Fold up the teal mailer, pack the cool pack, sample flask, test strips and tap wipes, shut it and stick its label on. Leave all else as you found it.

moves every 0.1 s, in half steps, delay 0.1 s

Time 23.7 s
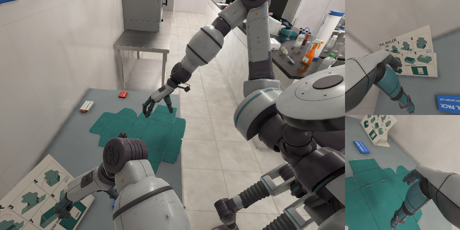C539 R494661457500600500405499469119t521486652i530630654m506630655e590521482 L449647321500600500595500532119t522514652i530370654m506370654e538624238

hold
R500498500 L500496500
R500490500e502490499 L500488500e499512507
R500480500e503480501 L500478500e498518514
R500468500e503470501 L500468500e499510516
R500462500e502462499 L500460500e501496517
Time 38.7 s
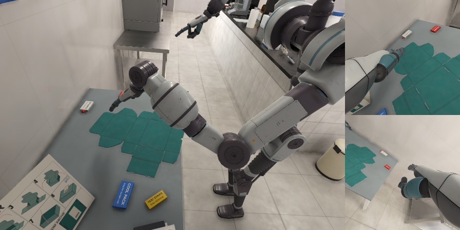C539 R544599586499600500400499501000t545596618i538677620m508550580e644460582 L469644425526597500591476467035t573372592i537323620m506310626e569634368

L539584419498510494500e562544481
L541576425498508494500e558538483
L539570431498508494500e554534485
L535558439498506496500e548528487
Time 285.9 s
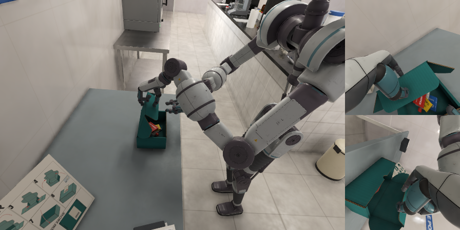C539 R507656464402522498502500400023t521527653i522588655m508554593e620639586 L479643451495600500600505502025t521474653i522412654m509446593e578642375

L496504500
hold
L496504500
Le509512516
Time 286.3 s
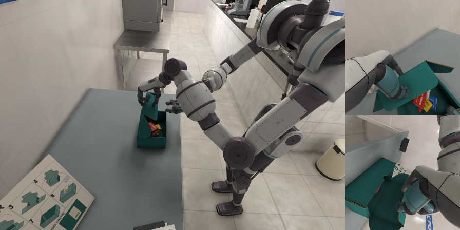C539 R507655464402522498502500400023t521527653i522588655m508554593e620639586 L479643451495600500600505502022t521471653i522412654m509446593e578642375

Le519526539
Le526534553
Le528532557
Lt501500500e521522543
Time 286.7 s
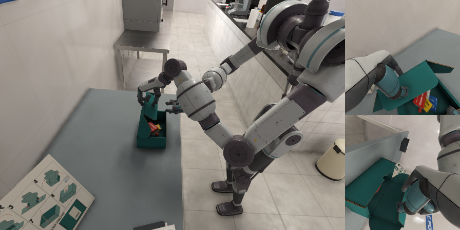C539 R507656464402522498502500400023t521527653i522588655m508554593e620639586 L479643451495600500600505502021t521471653i522412654m509446593e581646381

Lt501501501
hold
hold
Lt501500500
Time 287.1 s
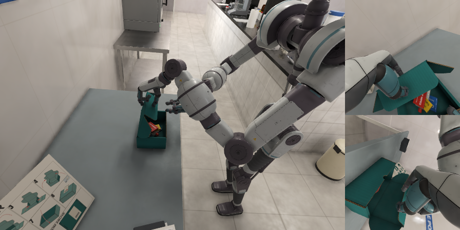C539 R507655464402522498502500400023t521527653i522588655m508554593e620639586 L479643451495600500600505502022t521472654i522412654m509446593e583648386

hold
R496500510500496496500t500502500i500497500 L498488502t500498499i500502500e486490490
R489496534502484490500t500501500i500499500 L498446502500502500500i499500500e451456460
R480492555504476488500t501505499i501495499m500500498 L496416490500502502500t500495499i500503499m500500499e436436440
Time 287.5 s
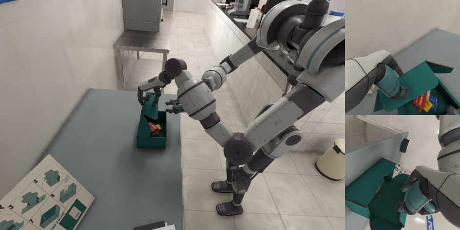C539 R507656465403523496504500400022t521528653i522587655m508554593e620638587 L479641451495600500600505502021t521471653i522413654m509446593e582648386

R478492563504474486500t500501500i500498500m500501500 L495426466500500504500t501493499i501506499m500500496e460448439
R484500556505476484500 L498456444500500504500t501493499i501506499
R489496546504478488500t500504499i500495499m500500499 L500470436500500506500t501494499i501505499m500500496
R489494538502482490500t500501500i500499500m500500501 L504478442500500508500t499504501i499497501m500500504
